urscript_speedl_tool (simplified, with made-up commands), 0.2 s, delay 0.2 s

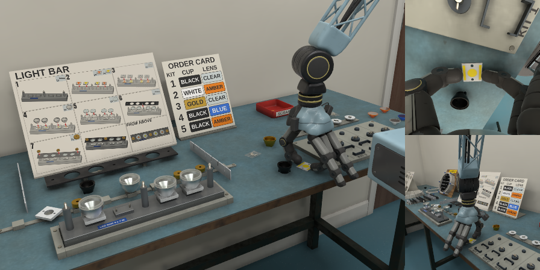R 260 505 953, 0 100 -2, 63 -2 -78, 31, tips 0 -29 157, 30 121 160, 0 26 160, -30 124 157. Base. Camera 1308, -2 39 92, 100 4 0

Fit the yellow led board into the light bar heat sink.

speedl(in_tool([0.000, 0.000, 0.000, 0.00, 0.00, 0.00]), a=5)
rq_move(233)
set_thumb([0.000, -0.013, -0.008])
set_index([0.000, -0.016, 0.015])
set_middle([0.000, -0.004, -0.012])
set_ring([0.000, -0.021, 0.021])
set_base([0.000, 0.000, 0.00])
